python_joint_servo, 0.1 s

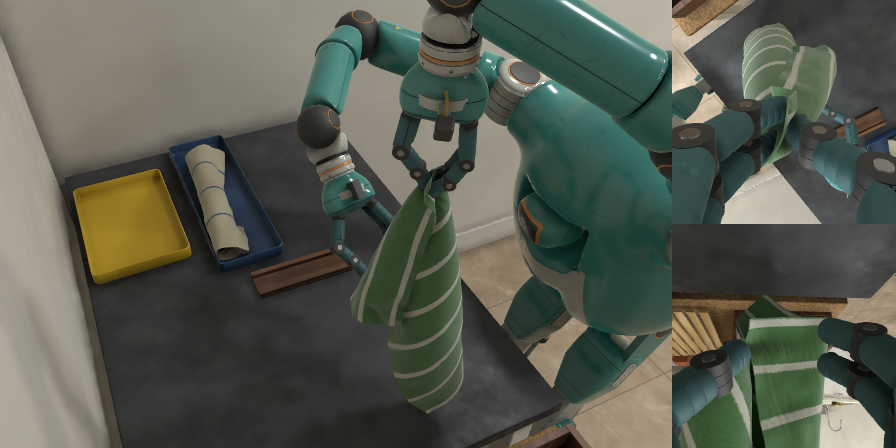R joints 117 71 -84 104 138 -55 -145, 476 -44 203, -12 69 -72, -99 -16 1, 39, tips 0 -29 145, 12 28 147, -12 28 147. L joints 164 43 -108 48 -43 116 4, 495 111 488, 0 0 -100, 82 -57 0, 0, tips 0 7 146, 12 -3 147, -12 -4 148. Torso joints 407. Base. Camera 833 576 932, -31 -67 -67, -91 42 0
right.servo_j([2.037, 1.244, -1.470, 1.810, 2.415, -0.962, -2.531])
right.gripper.move(0.039)
right.move_thumb(0.000, -0.029, 0.145)
right.move_index(0.012, 0.028, 0.147)
right.move_middle(-0.012, 0.028, 0.147)
left.servo_j([2.858, 0.756, -1.880, 0.832, -0.757, 2.018, 0.063])
left.gripper.move(0.000)
left.move_thumb(0.000, 0.007, 0.146)
left.move_index(0.012, -0.003, 0.147)
left.move_middle(-0.012, -0.004, 0.148)
torso.move(0.407)
base.move(0.000, 0.000, 0.000)

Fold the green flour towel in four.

right.servo_j([2.023, 1.213, -1.456, 1.770, 2.428, -0.995, -2.579])
right.move_thumb(0.000, -0.028, 0.146)
left.servo_j([2.864, 0.750, -1.901, 0.826, -0.744, 2.015, -0.084])
left.move_thumb(0.000, -0.004, 0.142)
left.move_index(0.012, 0.004, 0.143)
left.move_middle(-0.012, 0.006, 0.143)
